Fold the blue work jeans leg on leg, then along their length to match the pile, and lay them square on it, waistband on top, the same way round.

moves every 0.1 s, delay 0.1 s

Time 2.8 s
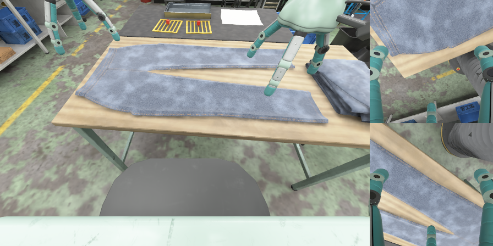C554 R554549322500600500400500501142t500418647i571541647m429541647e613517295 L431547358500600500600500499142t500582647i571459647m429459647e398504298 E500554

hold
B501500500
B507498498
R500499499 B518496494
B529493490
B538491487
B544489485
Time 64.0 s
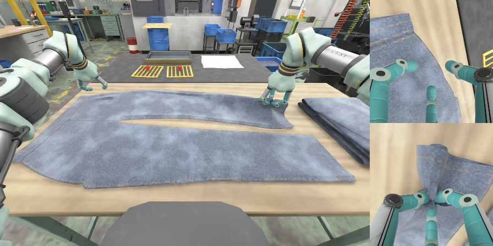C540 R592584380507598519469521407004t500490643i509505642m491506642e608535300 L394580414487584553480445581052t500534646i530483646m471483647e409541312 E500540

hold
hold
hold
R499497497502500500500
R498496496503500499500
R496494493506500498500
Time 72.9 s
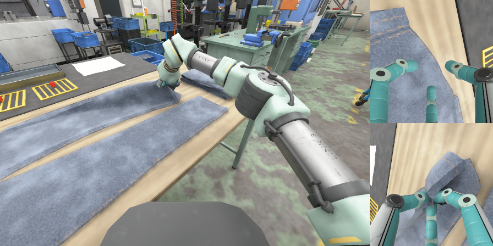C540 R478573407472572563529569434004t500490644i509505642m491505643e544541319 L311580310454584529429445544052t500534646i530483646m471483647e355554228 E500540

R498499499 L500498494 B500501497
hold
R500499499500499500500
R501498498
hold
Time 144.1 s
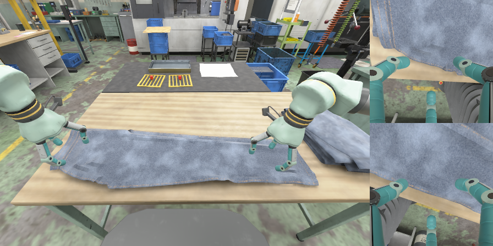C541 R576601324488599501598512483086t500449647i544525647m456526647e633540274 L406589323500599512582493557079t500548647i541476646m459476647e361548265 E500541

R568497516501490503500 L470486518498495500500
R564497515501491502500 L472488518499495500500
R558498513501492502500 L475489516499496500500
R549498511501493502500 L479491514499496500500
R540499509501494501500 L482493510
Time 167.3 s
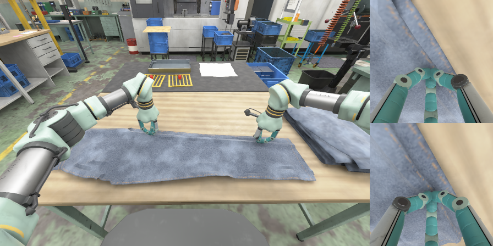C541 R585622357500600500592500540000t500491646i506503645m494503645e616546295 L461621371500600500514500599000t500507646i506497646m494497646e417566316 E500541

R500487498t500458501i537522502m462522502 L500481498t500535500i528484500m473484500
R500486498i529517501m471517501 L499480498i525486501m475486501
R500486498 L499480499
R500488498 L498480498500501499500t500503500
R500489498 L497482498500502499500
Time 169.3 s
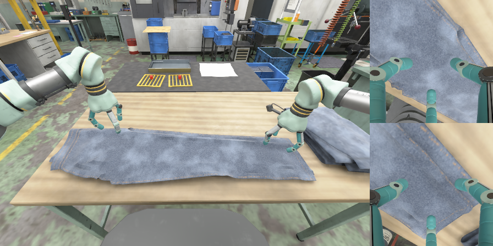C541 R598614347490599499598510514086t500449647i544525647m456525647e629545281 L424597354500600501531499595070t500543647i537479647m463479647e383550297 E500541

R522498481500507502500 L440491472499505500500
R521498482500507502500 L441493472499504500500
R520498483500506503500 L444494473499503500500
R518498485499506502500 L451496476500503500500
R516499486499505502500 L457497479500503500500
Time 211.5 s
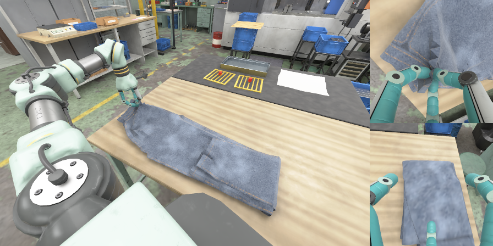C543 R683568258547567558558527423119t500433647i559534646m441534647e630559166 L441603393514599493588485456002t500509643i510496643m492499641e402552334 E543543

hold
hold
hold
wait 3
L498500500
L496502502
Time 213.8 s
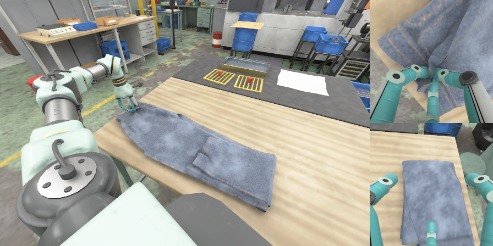C543 R683568258547567558558527423119t500433647i559534646m441534647e629559166 L429622405514599493588484456009t500515644i512495643m490498642e409555340 E543543

Lt500543503i540475503m461474505
L500497499t500527499i536478498m466479499
L500497498i526485496m476485497
Lt500503499i511493497m483489496
L500497498i498501500m490494497
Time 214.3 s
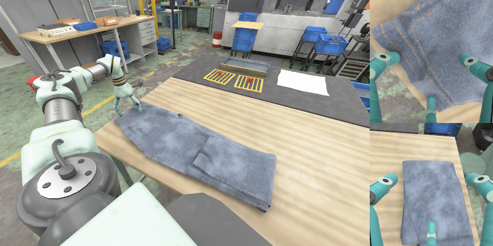C543 R683568258547567558558527423119t500433647i559534646m441534647e629559165 L429621405514599493588485456112t500558646i559466645m443467645e409555340 E543543

L500497499i492505502m502501501
L500497499m508505502
L500496499
Lm506504501
hold
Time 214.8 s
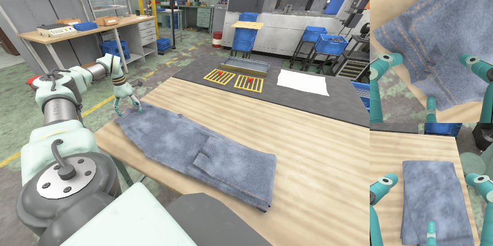C543 R683568258547567558558527423119t500433647i559534646m441534647e630559165 L429620405514599493588485456102t500558646i551471646m448469646e409555340 E543543

L500497499
L500497499
L500496499t500505500i504498500m496498500
L501494498
L501491498
L501486498
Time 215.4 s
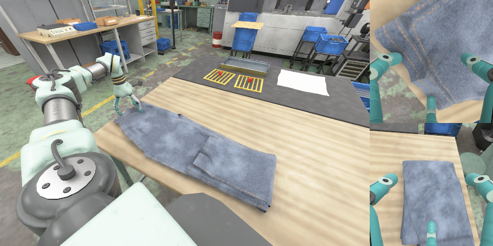C543 R683568258547567558558527423119t500433647i559534646m441534647e630559165 L429619405514599493588484456108t500562646i554469647m446469646e409555340 E543543

L502481497
L505479496500499500500
L507481495501497501500
L509486493501493502500
L511492491501489504500
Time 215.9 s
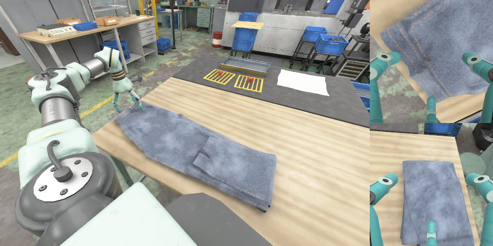C543 R683568258547567558558527423119t500433647i559534646m441534647e630559165 L431613404513599494589485458109t500563646i554469646m445468646e407553338 E543543

L512495489501486505500
L515497487501485505500
L516498484501484505500
L518498482501484505500
L520498480501484505500
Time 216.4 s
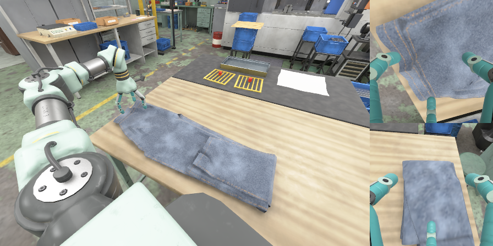C543 R683568258547567558558527423119t500433647i559534646m441534647e630559165 L436611399507600497597492476109t500563646i554469646m445468646e404553336 E543543

L522498479501484505500
L521498479501486504500
L519498481501488504500
L514499485501491503500
L510499490500494502500
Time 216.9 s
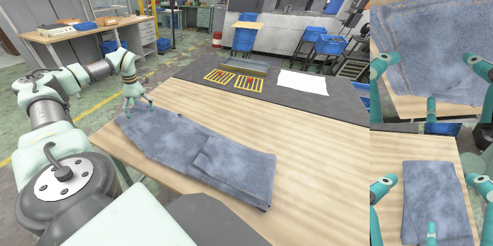C543 R683568258547567558558527423119t500433647i559534646m441534647e629559166 L445611392501600500600499496109t500563646i554469646m445468646e402553335 E543543

L505499494
hold
hold
hold
L500501498t500498500i498501500m502501500
L499504496
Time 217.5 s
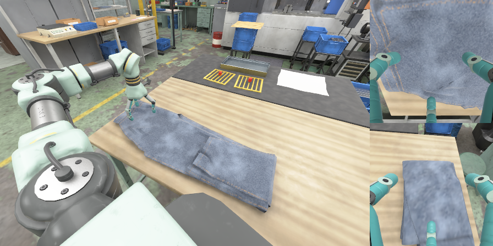C543 R683568258547567558558527423119t500433647i559534646m441534647e629559166 L447611390500600500600500500109t500562646i554469646m446468646e403553335 E543543

L499509494
L498513493
L498516493
L498518494
L499518496
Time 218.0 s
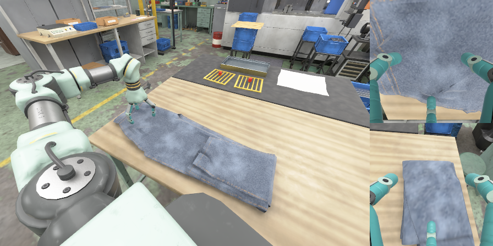C543 R683568258547567558558527423119t500433647i559534646m441534647e629559166 L446617388500600500600500500106t500561646i553470646m447469646e401553334 E543543

L499518497
L500515498
L500511499
L499506500
L497502501
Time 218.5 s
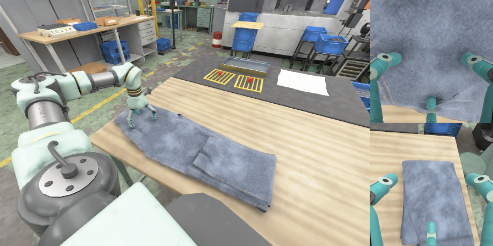C543 R683568258547567558558527423119t500433647i559534646m441534647e629559166 L446623387500600500600500500106t500561646i553469646m447469646e401554334 E543543

L494501502m501501501
L491501504
L487501506500499500500t500499501
L485501507t500498501
L483501508
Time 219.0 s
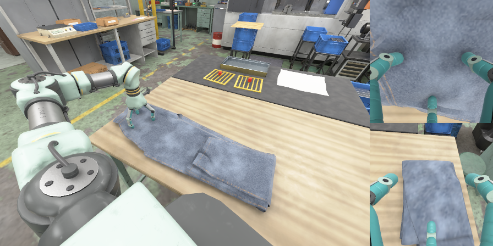C543 R683568258547567558558527423119t500433647i559534646m441534647e629559166 L443623389500600500600500501104t500562647i551473646m446471647e401553334 E543543

L482501509i501496500m502498500
L481501509t500498500i502495500m503498500
L481502509t500498500i504494500m503497500
L481502508t500498500i505494501
L482502508i505493501
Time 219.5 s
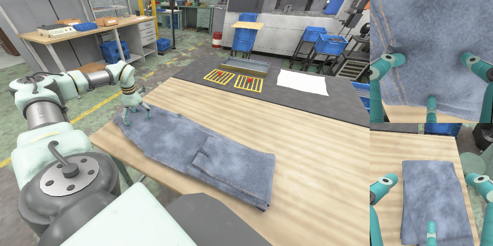C543 R683568258547567558558527423119t500433647i559534646m441534647e629559166 L437623393500600500600500500101t500560647i549473647m448469647e400553333 E543543

L483502508i506492500
L484502507i507492500
L487502505i507491499
L490502503i508491499m500500501
L493502502i508490499
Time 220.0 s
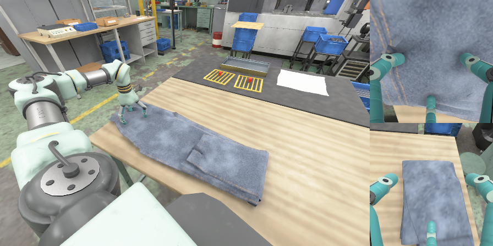C543 R683568258547567558558527423119t500433647i559534646m441534647e629559166 L433623395500600500600500501101t500559647i550472647m449469647e400553333 E543543

Lm500501500
Lt500501500i509490499
Lt500501499i509490498
Li510490498m499501500
Lt500502500
Lt500502500
Li509491498
L497502500i510491498
L497503500m499501500
L496504500
L496504501m498501500
L494504502
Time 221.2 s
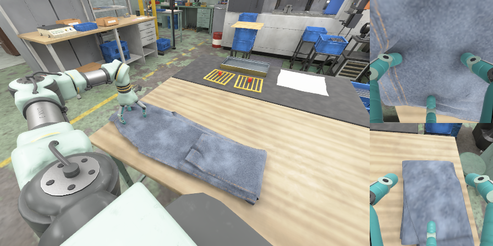C543 R683568258547567558558527423119t500433647i559534646m441534647e629559166 L432623396500600500600500500104t500560646i552470647m448469647e400553334 E543543

L493504503
L490504504
L488504505i510491498
L485504506t500500501
L484504507
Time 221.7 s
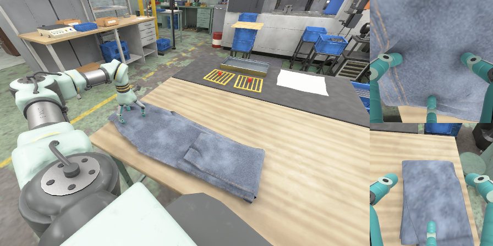C543 R683568258547567558558527423119t500433647i559534646m441534647e629559166 L430623397500600501600500500104t500561646i552470646m448470647e401554334 E543543

L485504506
L487504505i511491498
hold
L493504502m499499500
hold
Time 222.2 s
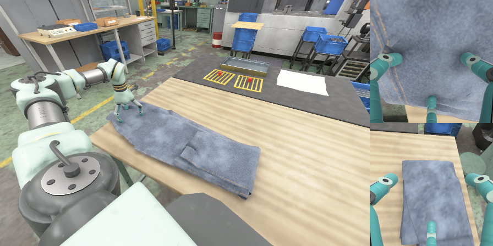C543 R683568258547567558558527423119t500433647i559534646m441534647e629559166 L427623399500600500600500500104t500561647i552470646m448470647e401554334 E543543

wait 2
Lt500500499
L496503501
L496501500
L496499500i511491499m498499500
L496496500
L497493500
L498490500
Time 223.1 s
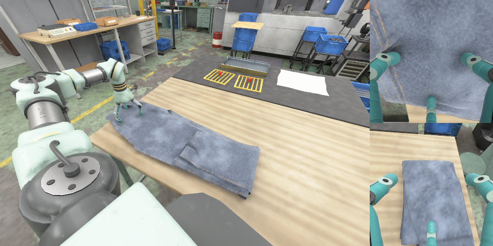C543 R683568258547567558558527423119t500433647i559534646m441534647e629559166 L426622399499600500600501500109t500561646i557466647m447469647e401553334 E543543

L500487499t500499501i501500500m501501500
L502485498498498497500i492506501m502501500
L503483498496495494500t500495501i494506502m505503501
L506482497493492490500t500487500i484511502m516509500
L510482497491490488500t500499500i497503500m502501500
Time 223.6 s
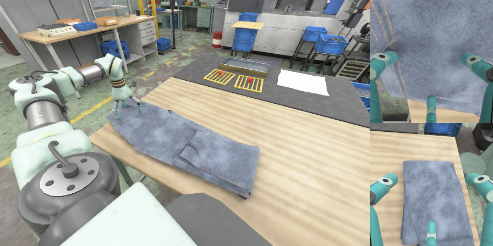C543 R683568258547567558558527423119t500433647i559534646m441534647e630559166 L427617398503600497600497504104t500557647i555467647m450471647e401553334 E543543

L514482496490489487500i498501499
L517482495490489487500t500505500i499501499m495497500
L518484494490489486500t500500499
L519485493490489486500t500495500i492504500m510506499
L518488493489489487500t500498500i498501500m501501500
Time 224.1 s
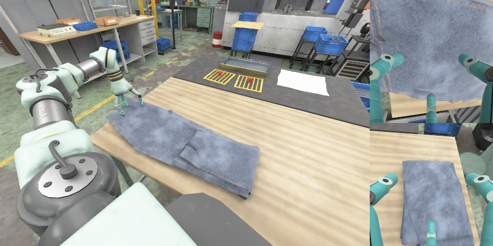C543 R683568258547567558558527423119t500433647i559534646m441534647e630559166 L433611396523596485596480521096t500556647i549472647m452472647e404553336 E543543

L517491494488489487500t500493500i492505500m507504500
L516493494487490488500t500499500i500500499m497498500
L516494494487490488500t500498499i494503499m506503499
L516495493487491488500t500501500i502499500m498499500
L516495493487491488500t500499500i499500500m501500500
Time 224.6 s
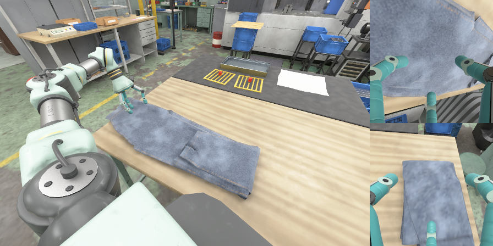C543 R683568258547567558558527423119t500433647i559534646m441534647e630559165 L441607394543587474586469540083t500551646i542476646m458476647e408555339 E543543

Re502500502 L515496493488492489500i502499500m498499500e510502507
L513497494489492490500i499500500m501500500
L511497494491493492500t500496500i495503500m505503500
L509498495493495494500t500497500i498501500m501501500
L506499496495497496500t500494499i493504499m507504499
